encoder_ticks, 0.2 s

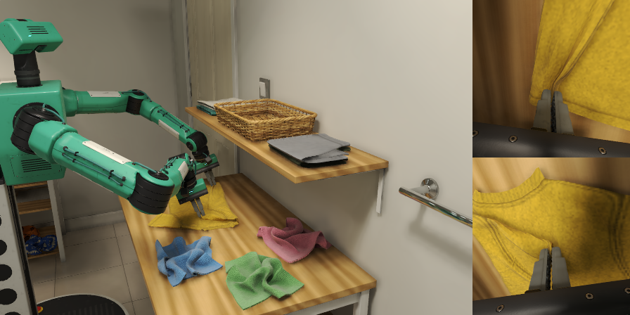R joints 63 43 -85 110 49 -77 -9, 569 -179 29, 31 0 -95, -93 18 -31, 4. L joints 84 23 -110 79 71 -58 -34, 713 111 25, 31 0 -95, -94 16 -30, 3. Torso joints 604. Base. Camera 193 -1525 679, 35 89 -30, 93 -37 -2
2763,2540,1079,3303,2606,1167,1943,4,3007,2309,797,2947,2856,1385,1666,3,604,0,0,2048

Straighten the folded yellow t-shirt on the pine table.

2759,2537,1083,3318,2600,1153,1976,6,3007,2309,797,2946,2856,1385,1666,0,604,0,0,2048
